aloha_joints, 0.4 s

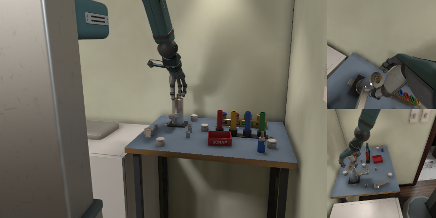R joints 16 73 78 -7 0, 692 -168 986, -1 0 -100, 96 -28 -1, 65, tips 15 7 125, 21 87 126, 4 87 125. Torso joints 937. Base. Camera -522 -373 1231, 95 21 -24, 21 -98 -3
[0.282, 1.266, 1.365, -0.130, 0.003, 0.68, 0.015, 0.007, 0.125, 0.021, 0.087, 0.126, 0.004, 0.087, 0.125, 0.937, 0.000, 0.000, 0.000]

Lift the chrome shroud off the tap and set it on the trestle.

[0.283, 1.328, 1.322, -0.158, 0.004, 0.69, 0.015, 0.006, 0.124, 0.021, 0.088, 0.126, 0.004, 0.087, 0.125, 0.937, 0.000, 0.000, 0.000]
